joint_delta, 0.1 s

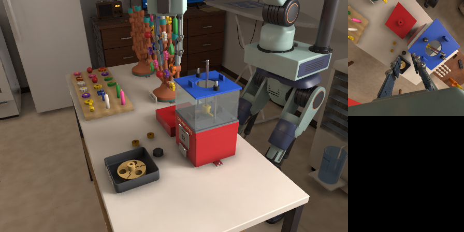R joints -5 36 8 64 -4 79 -34, 615 95 305, 1 1 -100, -72 69 0, 36. Torso joints 309. Base. Camera 1033 771 578, -46 -73 -51, -84 55 -3

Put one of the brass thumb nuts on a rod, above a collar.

R544529523510480461337500 B500500500
